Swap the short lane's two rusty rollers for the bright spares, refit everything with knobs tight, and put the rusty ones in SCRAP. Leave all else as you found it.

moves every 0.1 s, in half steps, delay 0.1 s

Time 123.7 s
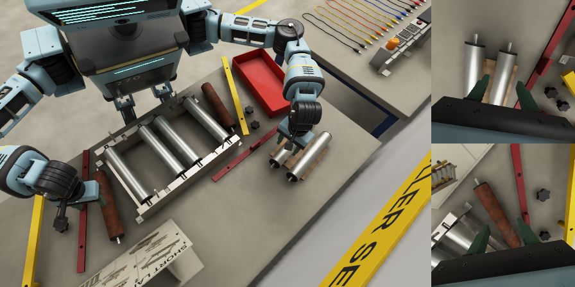C560 R416699304500600500402500481058e344654329 L578709364500600500426500568058e572649440

hold
hold
L524504528
L546510554500498500500
L552520558
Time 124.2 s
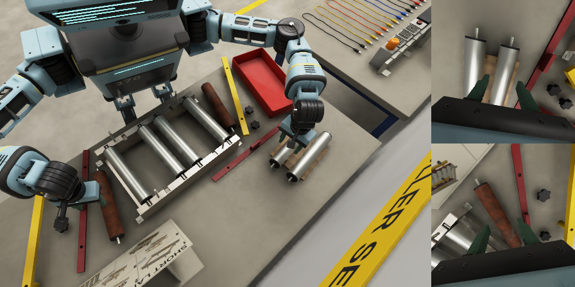C560 R416699304500600500402500481058e344654329 L581709368500600500426500568058e573649442

L542530548
L524544528
L508554508
L500556500
L498546500
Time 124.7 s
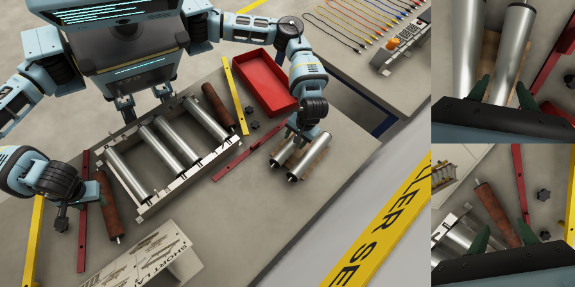C560 R416699304500600500402500481058e344654329 L588722376500600500426500567058e574655450

L500528500
hold
hold
L500498500500500500479
hold
hold
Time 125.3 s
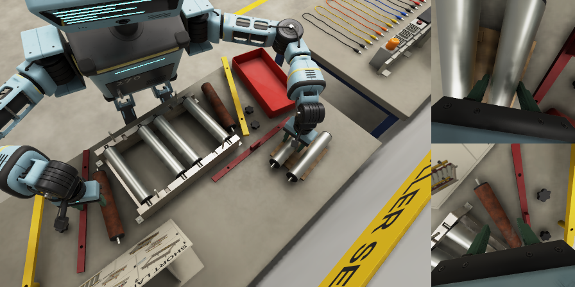C560 R416699304500600500402500481058e344654329 L588725376500600500426500567058e574656450

L500500500
hold
hold
L500476500
L496450500500498500500
L480436498500492500500e500470508
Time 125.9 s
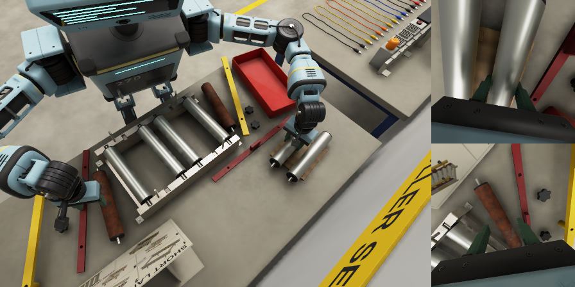C560 R416699304500600500402500481058e344654329 L588721376500600500425500567047e574654451

L458438498500482500500
L434438496500470500500
L414442496500462500500
L402442494500456500500
L396444494500454500500
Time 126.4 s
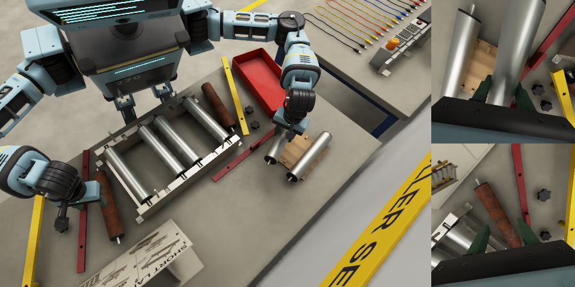C560 R416699304500600500402500481058e344653329 L569705375500600500409501541047e574648452

Re500498500 L394448494500452502500e494474478
L394452494500452502500e492472470
L392454494500452500500e490470464
L390456494500450500500e486468456
L388458494500450502500
